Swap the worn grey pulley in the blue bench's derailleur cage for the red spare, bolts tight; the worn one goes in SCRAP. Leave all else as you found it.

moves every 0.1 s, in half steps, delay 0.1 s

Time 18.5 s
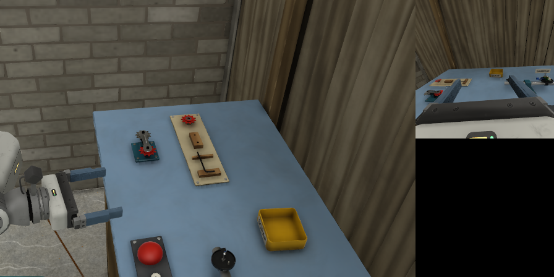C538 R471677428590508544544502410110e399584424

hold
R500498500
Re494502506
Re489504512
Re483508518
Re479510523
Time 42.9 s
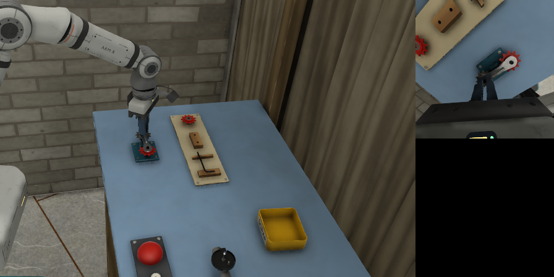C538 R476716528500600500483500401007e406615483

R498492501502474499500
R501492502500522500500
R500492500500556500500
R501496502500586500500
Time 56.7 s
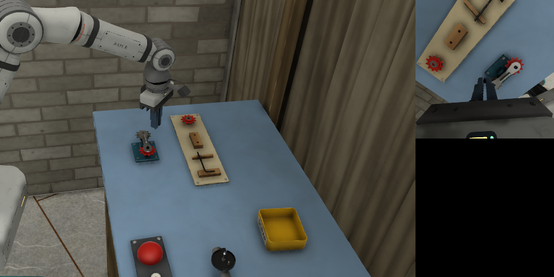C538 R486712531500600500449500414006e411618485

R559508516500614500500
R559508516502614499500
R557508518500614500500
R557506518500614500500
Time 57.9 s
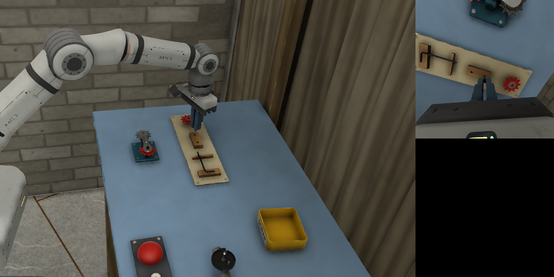C538 R514717540500600499437501577006e435638495

hold
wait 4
R499502498
R499504498
R499506498
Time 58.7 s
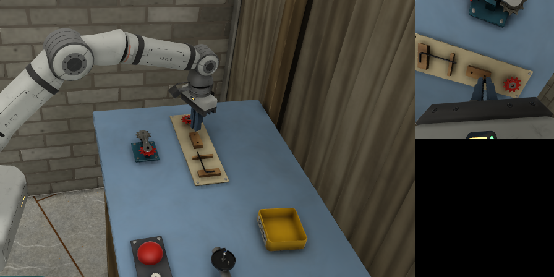C538 R514718539500600499436501577006e435638495

R499508498
R499508498
R499508498
R499506498
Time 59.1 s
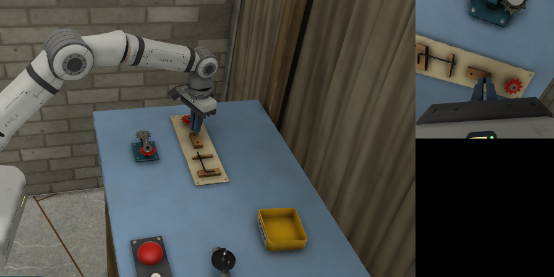C538 R514719539500600499436501577006e435638495

hold
R500502500
R500502500
R500504500
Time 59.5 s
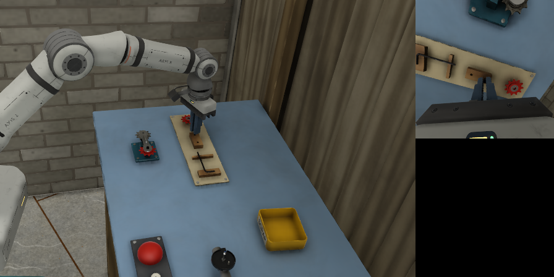C538 R514720539500600499436501577006e435639495

R500504500
hold
R500504500
R499506498
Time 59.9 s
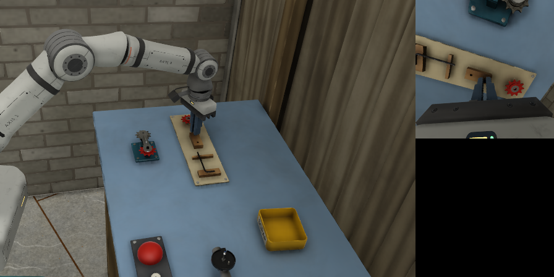C538 R514721539500600499436501577006e435639495

R499506498
R500504500
R500506500
R500506500
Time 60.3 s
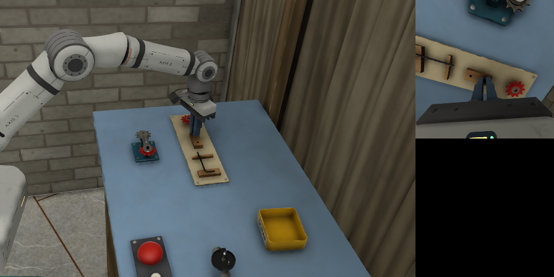C538 R514722539500600499436500577006e436639495

R500504500
hold
hold
hold
R500500500500500500510
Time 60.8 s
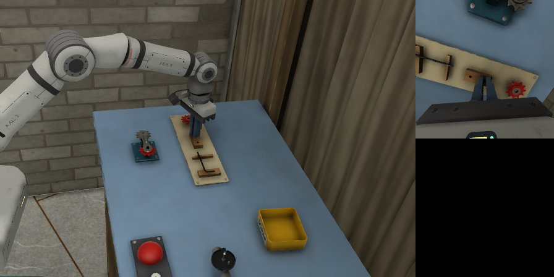C538 R514723539500600499436501577006e436639496

R500500500500500500505
hold
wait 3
R500498500
R500496500
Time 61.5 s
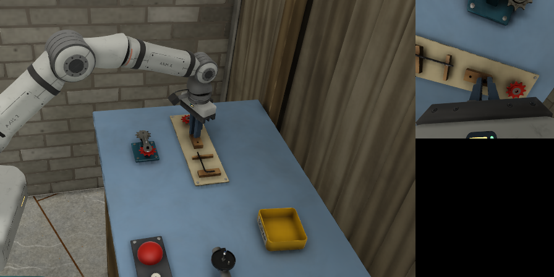C538 R514723539500600499436501577011e436639496

R499492498
R499488498500502500500
R495482496500512500500
R490476492500524500500
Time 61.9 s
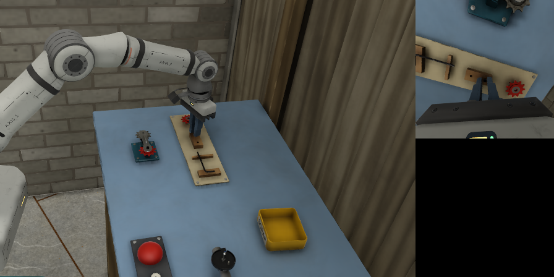C538 R514721539500600499437501578011e436639495

R479470483500546500500
R471468474500568500500
R462470468500586500500
R458478465500598500500
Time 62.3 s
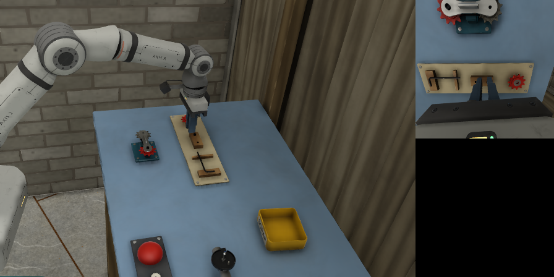C538 R510715535500600499471501596011e431634493

R457486464500606500500
R456492462501606502500
R456496462501606502500
R456496462501606502500
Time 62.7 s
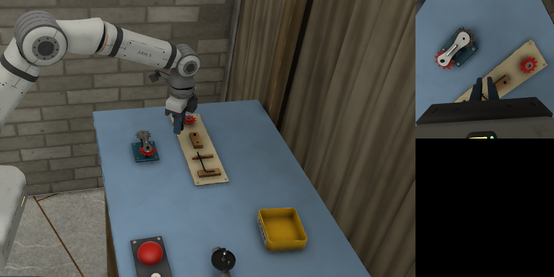C538 R501713527500600500544500590011e423625487

R457496464500606500500
R456496462500606500500
R456496462500606500500
R456496462501606502500
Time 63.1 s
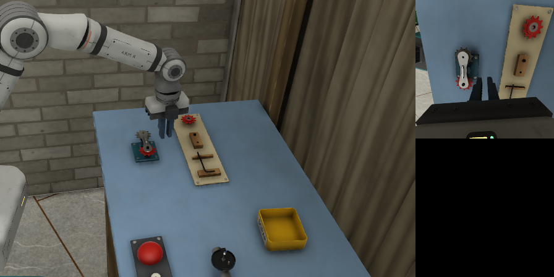C538 R491712519500600500594500535011e415619481

R458498465501600502500
R463500469501590502500
R470504477498570501500
R479506483498550501500
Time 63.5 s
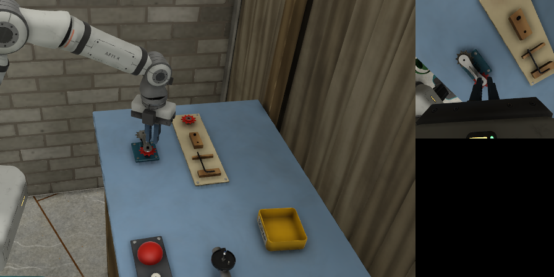C538 R483712512500600501595500468011e407614476

R490506492500528500500
R498504497
hold
R500502500
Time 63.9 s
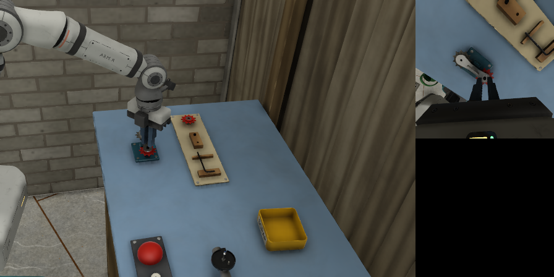C538 R481713511500600501588500452011e405613475

hold
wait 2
R500504500
R500508500
R499512498
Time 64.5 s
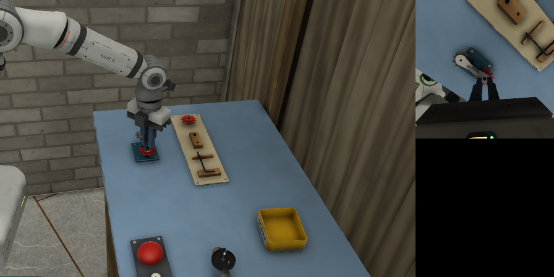C538 R481714511500600500588500452011e405613475

R499514498
R500512500
R500508500
R500504500
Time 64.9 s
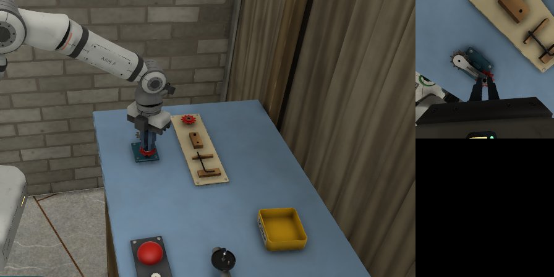C538 R481716511500600500588500452011e406614476

hold
hold
R500500500500500500489
hold
hold
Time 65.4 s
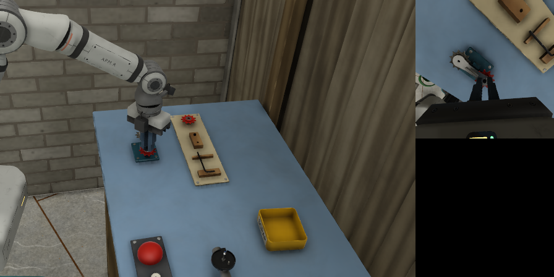C538 R481717511500600500588500452011e407614476

hold
hold
hold
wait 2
R500498500500452500500
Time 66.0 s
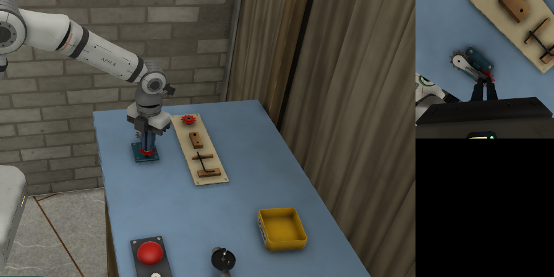C538 R481717511500600501588500452007e407614476

R500498500500402500500
R500498500499376498500
R500498500499376498500
R500498500499376498500
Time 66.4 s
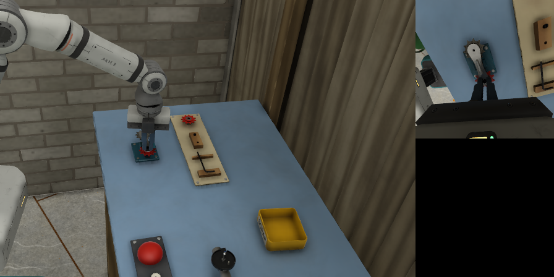C538 R481717511500600500599500517007e407614476

R500498500500374500500
R500498500500374500500
R500498500500374500500
R500498500499376498500
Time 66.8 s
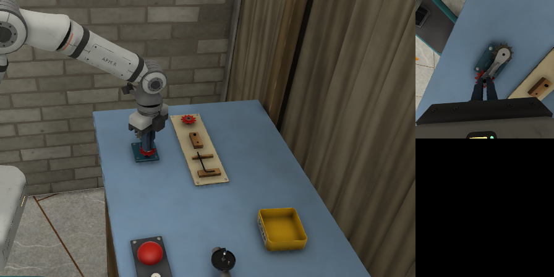C538 R481717511499600500548500588007e407614476

R500498500499376498500
R500498500499376498500
R500498500500374500500
R500498500500374500500
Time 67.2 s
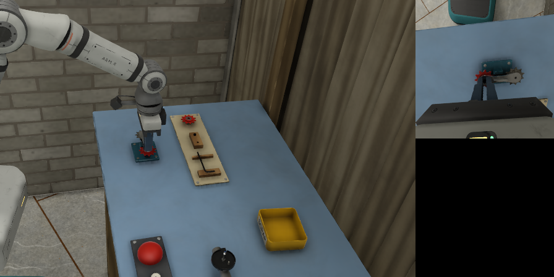C538 R481717511500600500462500593007e407614476

R499498498499374498500
R500498500499376498500
R500498500499376498500
R500498500500376500500
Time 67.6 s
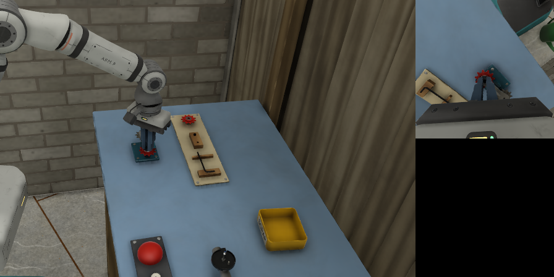C538 R481717511500600500404500528007e407614476

R500498500499374498500
R500498500499374498500
R500498500499374498500
R500498500500376500500
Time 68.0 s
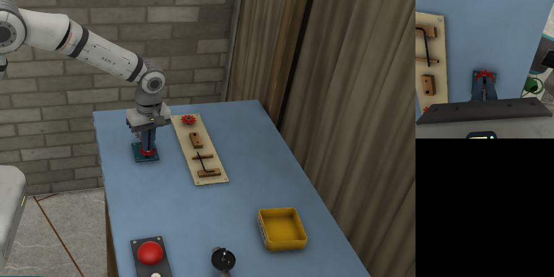C538 R481717511500600500418500442007e407614476

R500498500500376500500
R500498500500376500500
R500498500502382499510
R500494500502424499505
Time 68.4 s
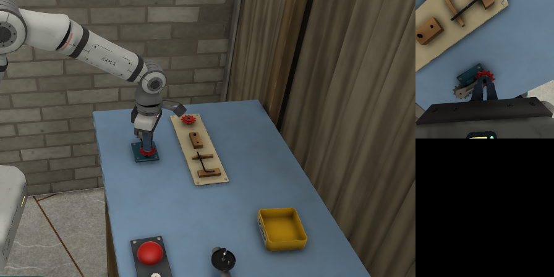C538 R481717511500600500493500400007e407614476

R502490499500474500500
R501490497500522500500
R501492497500556500500
R499494498500586500500
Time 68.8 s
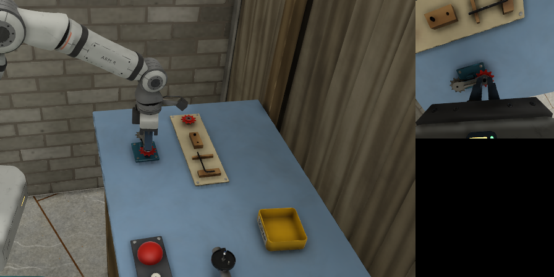C538 R481715511500600501504501400012e406614476

R500498500500604500500
R500500500500612500500
R500500500500616500500
R498500501501616502500
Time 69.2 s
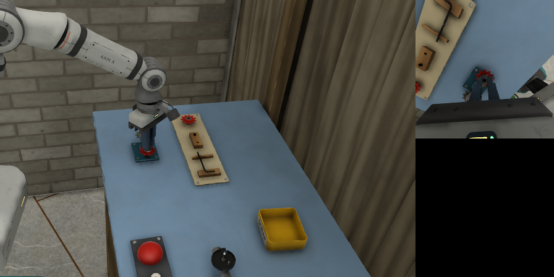C538 R481715510501600500436501424012e406613475

R498500501501616502500
R500500500501614502500
R500500500500614500500
R499500498500616500500
